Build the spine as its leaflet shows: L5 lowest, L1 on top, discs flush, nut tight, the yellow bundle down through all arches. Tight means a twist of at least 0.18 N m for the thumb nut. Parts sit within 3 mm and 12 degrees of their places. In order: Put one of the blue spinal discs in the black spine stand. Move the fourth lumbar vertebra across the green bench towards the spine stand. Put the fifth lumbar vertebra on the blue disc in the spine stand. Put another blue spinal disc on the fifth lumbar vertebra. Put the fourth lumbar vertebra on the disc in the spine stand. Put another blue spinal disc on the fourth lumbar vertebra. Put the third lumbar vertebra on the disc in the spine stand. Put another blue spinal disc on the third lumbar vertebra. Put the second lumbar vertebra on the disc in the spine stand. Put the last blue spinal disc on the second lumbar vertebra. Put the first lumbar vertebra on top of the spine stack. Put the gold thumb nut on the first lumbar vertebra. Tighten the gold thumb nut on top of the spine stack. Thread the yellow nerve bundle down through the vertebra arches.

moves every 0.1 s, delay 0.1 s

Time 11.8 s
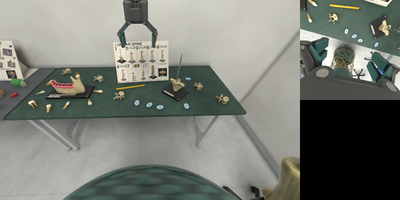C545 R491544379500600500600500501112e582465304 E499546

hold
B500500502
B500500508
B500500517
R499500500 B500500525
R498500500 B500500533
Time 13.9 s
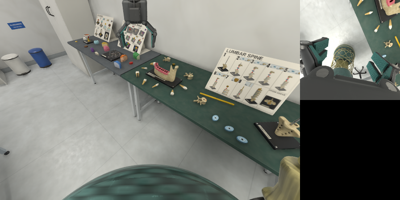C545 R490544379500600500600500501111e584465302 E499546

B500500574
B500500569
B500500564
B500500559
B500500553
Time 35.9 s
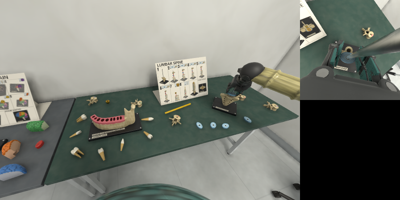C540 R638605403531580551586500448045e683565271 E494540

R499506499
hold
hold
R500499499500500500521
hold
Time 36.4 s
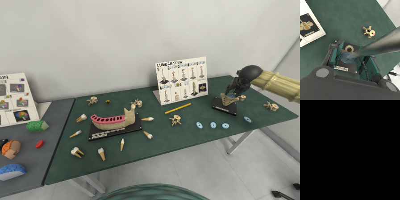C540 R638608403531580551586500448045e683566271 E494540

R499499500
R498499501
hold
hold
hold
hold
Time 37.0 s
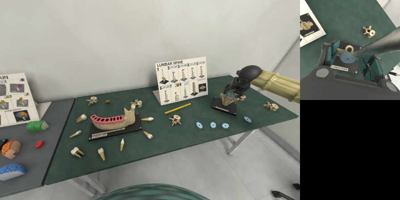C540 R638608403531580551586500448066e683566271 E494540

hold
R499498500
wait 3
R496496493
R492492484
R484486473
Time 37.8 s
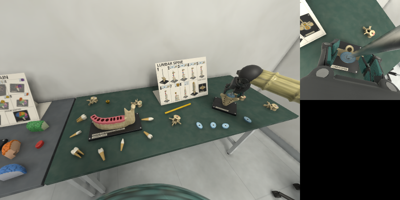C540 R637607402531580551586500448066e683566270 E494540

R479482466500499500500
R486480465500494500500
R498483469499489500500
R511489479499485500500
R520494489499482500500
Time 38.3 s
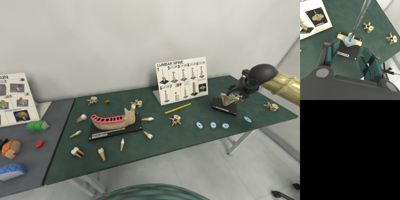C540 R631598386526580554590500456066e685580260 E494540

R525497493500481500500
R527498494500481500500
R529499496500481500500
R530500498500481500500
R531503499500481500500
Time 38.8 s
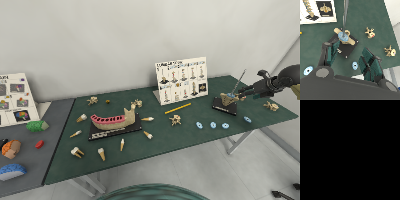C540 R644596382506580560599500490066e684602247 E494540

R532504500500481500500e498509488
R533505502500481500500e501497488
R534506503500482499510e501497494
R535507505500482499500
R536508506500481500500
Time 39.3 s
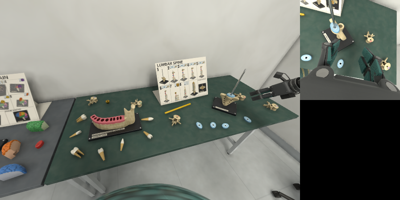C540 R662599382484580558597500526070e682606242 E494540

R538510507500481500500
R539511508500481499500
R539512510501481499500
R539513511500482499500
R540514512500482499500
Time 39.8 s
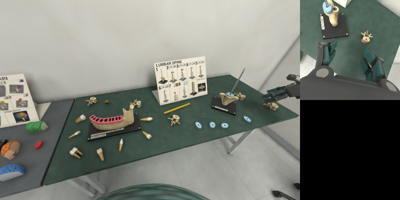C540 R682605387464580548581501559076e681599246 E494540

R539514513500482499500
R535513512500484499500
R531510510501486499500
R526508509501488499500
R518505507501490498500e487450547
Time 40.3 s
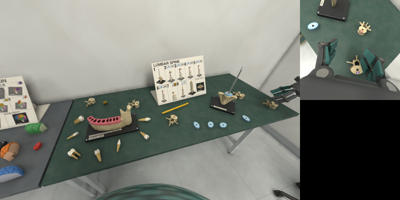C540 R698615392451580535560502580076e676578262 E494540

R511503505500492498500e484457552
R509501504500493498500e480467559
R506502502500494499500e477477564
R504496502501496500500
R502475504504498500500
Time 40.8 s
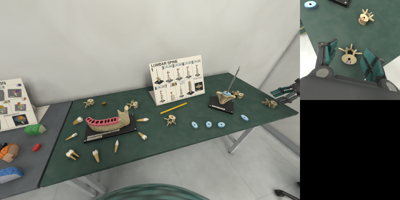C540 R707624397447581526545502589076e666560279 E494540

hold
hold
hold
R485463506507499498500
R485462505
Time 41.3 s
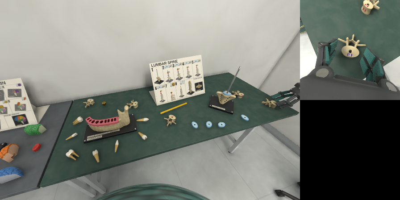C540 R712632396447582522545505589076e664559284 E494540

hold
hold
R484455506
hold
R483454506
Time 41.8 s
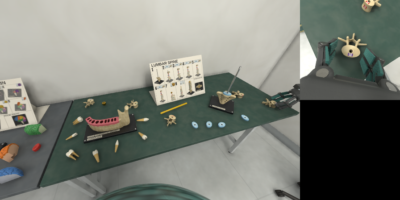C540 R712634395449583523546504589076e665559282 E494540

R480453507506497501500
R475449509506497503500
R468444512506497504500
R461439514506497505500e491499524
R455435515505497507500e490499522
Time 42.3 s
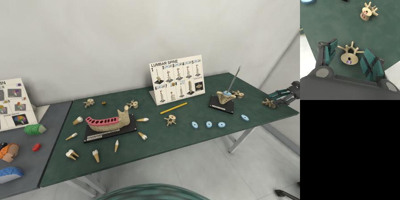C540 R707630397446581522545506589076e665558282 E494540

R450435514504497508500e491497523
R445434512503496508500e491492522
R441434509502495508500e492493520
R439434505501495508500e493492518
R439438500499494508500e493493516
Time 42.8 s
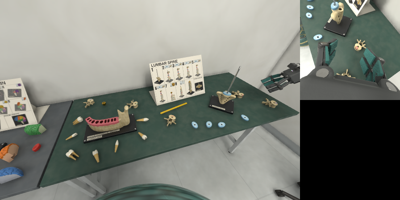C540 R682600405436573523540507591076e666556278 E494540

R440442494497494506500e495495514
R443443490496495505500e496495510
R445440485497495503500e498495507
R448439480498494501500e498495502
R451439475498495500500e500498500
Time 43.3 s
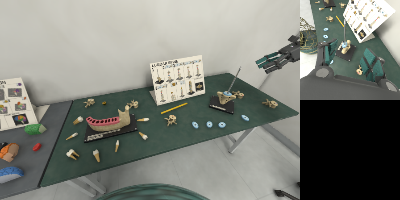C540 R653565400430569516532511594076e668553275 E494540

R454441471499496498500
R458445468500497497500
R464450465501498496500
R470455464501499496500e504508491
R475461465501500496500e504510492
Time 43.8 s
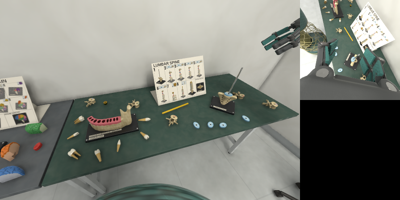C540 R634536384434574513528508596076e671549271 E494540

R481469467501500496500e504510492
R487475470502500496500
R493481474502501497500
R498487479501501498500
R501492484501501499500
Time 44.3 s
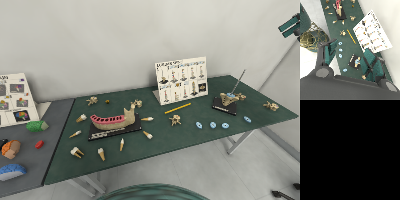C540 R628516366442579518531501595076e681550268 E494540

R504497491
R502499496500500500500
hold
R493498499
hold
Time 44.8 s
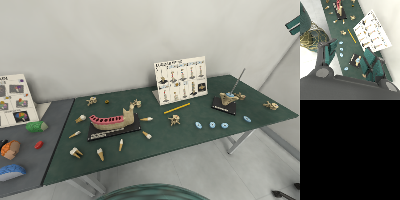C540 R628515362442579519531500595076e679551266 E494540

hold
R489500499500499499500
R482503499499498498500e501508503
R470507500499495496500e499504509
R458511501499492495500e497496509
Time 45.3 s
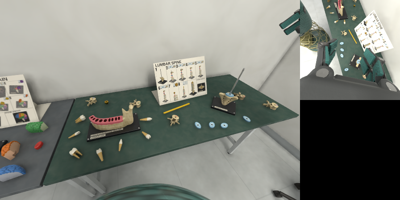C540 R621516362443581517529500596076e677550267 E494540

R450513501499490494500
R447514500499490494500
R447515501499490494500
R448516502499490494500
R450517503499490494500
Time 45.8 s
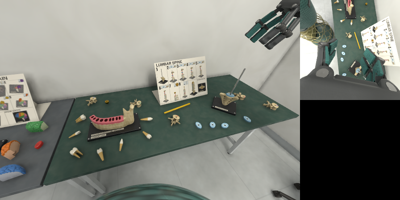C540 R595523363452587506511500599076e675540274 E494540

R452517503500489494500
R455517504500490494500e485479522
R454518505500490495500
R449517506501490495500
R447517505501490494500
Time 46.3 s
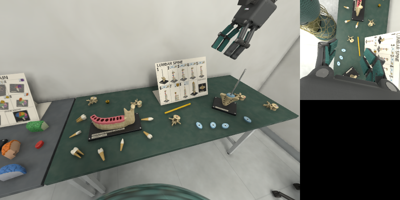C540 R572531365462592497494500600076e668527285 E494540

R447517505501490493500
R448518507502490494500
R450518509502490495500e468477531
R449519508502490494500e464476531
R448519509502490494500e460472528
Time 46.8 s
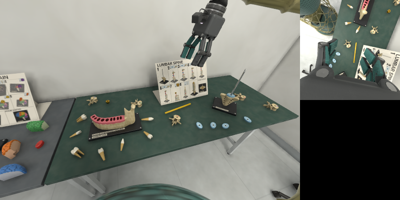C540 R542542369475597493473500596076e653512301 E494540

R449519509503491495500
R450519510503491495500
R451520512503491495497
R450521513503490495500e453487531
R450521512504490495500e452490531
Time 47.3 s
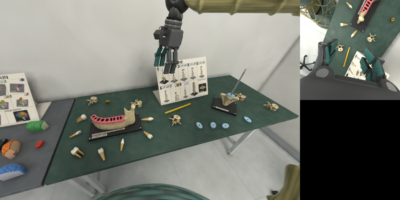C540 R515553374488599493456501590073e629499317 E494540

R451521513504491495500e451492529
R451521514504491495500e450494527
R451523515504491495500e449496526
R452523515504491496500e449498524
R453522516505491496500e449501522
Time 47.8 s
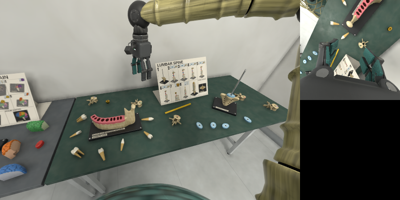C540 R489566382499600498441501581073e602495333 E494540

R453523517505491496500
R453524518505491496500
R453524518505491496500
R454524518505491497500e450511516
R455524519506491497500e451515515
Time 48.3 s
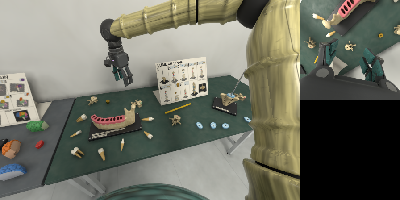C540 R464579391507600506428501569073e573497344 E494540

R456525520506491497500e451515513
R455525521506491497500e450516511
R455525521506491497500e450518509
R456526522506492497500e451520507
R457526522506492498500e452521505
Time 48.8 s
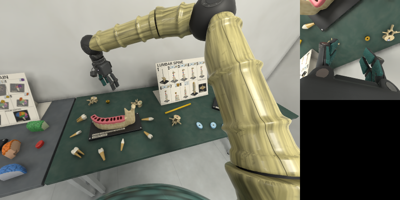C540 R440593402512598516417501556073e545506351 E494540

R457526522506491498500e453523504
R458526523506491498500e454526503
R457526524506492498500e454527500
R457526523507492498500e454530499
R457525523507491498500
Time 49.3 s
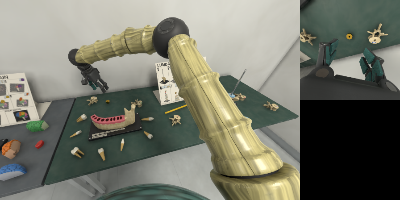C540 R417607414513596526410501543073e519520354 E494540

R460524522506492499500
R464522520506493499500
R472516515505494500500
R482510511504496500500
R491504507503498500500
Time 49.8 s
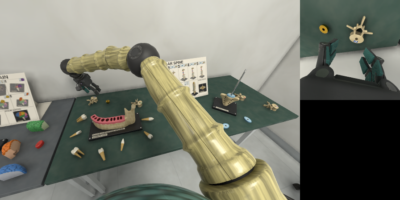C540 R398619423512593535405501530073e497537351 E494540

hold
hold
hold
hold
hold
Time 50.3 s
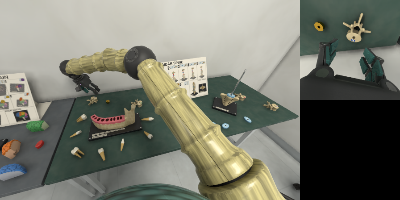C540 R396620424512592537404500529073e494539350 E494540

hold
R501500501
hold
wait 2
R499506500
R498513500500499500500e500510503
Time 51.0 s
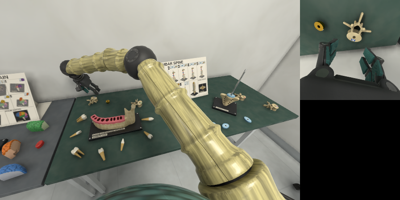C540 R396620425512592537404500529073e494539351 E494540

R498519500
R499520500500499500500
R499518499
R499516499
R500514500
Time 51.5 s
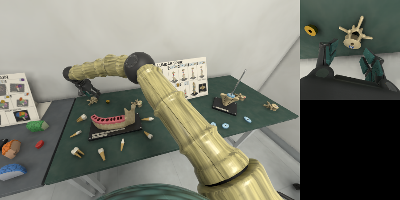C540 R396630425511592537404500528073e493544352 E494540

R500510500500500501460
R500506500500500501460
R501503500500500500460
R500501500500500500460
R500501500500500500490
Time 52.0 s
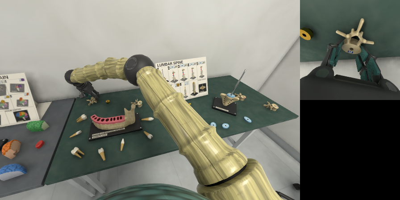C540 R395634425510592537404500528048e493546352 E494540

R500501500500500500490
R500501500500500500490
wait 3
R500493500
R501482500500501500500e502493500
R502465500500503500500e503484497
R504454499500505500500e503478495
R509449498500507499500e506474494
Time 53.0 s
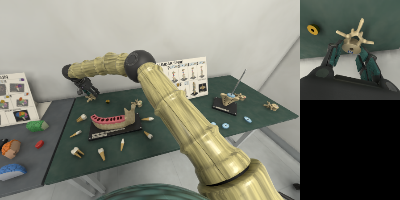C540 R396623424511592537405499531048e494542351 E494540

R516450496500509499500e510471495
R525454495500512500500
R534461493499515500500
R542470491499517500500
R547479490499519499500e532472501
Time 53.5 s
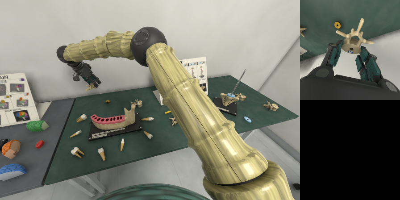C540 R409599422519592534414499550048e502525349 E494540

R550485490499520499500e534476502
R550489490499520499500e534478501
R550490490499520499500e533479500
R550492489499520499500e533480499
R550493489499519500500e534481498
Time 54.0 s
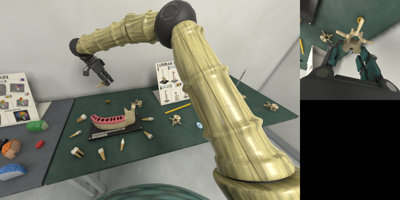C540 R433592417529592526434499575048e520511349 E494540

R550494489499519500500e534482497
R550495489499520499500e534484497
R550496490499520499500e534486497
R550498490499520499500e534487496
R550499489499519500500e535488495
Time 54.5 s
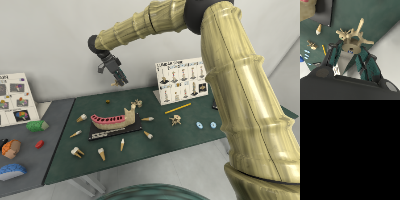C540 R459589411536592514465499594048e539501347 E494540

R550500489499519500500e535489495
R549501489499520499500e535490495
R550502489499520499500e535492494
R549503489500520500500e536492493
R550504489500519500500e536493492
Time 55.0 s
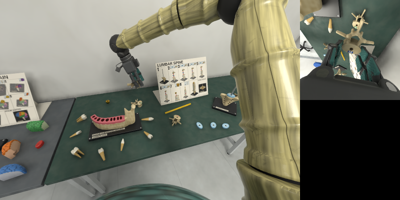C540 R489589404539592499504500600048e559495344 E494540

R550505490499519499500e536495492
R549506490499519499500e536497492
R549507490499520500500e537497491
R550508489500520500500e537497489
R549509488500519500500e537499489
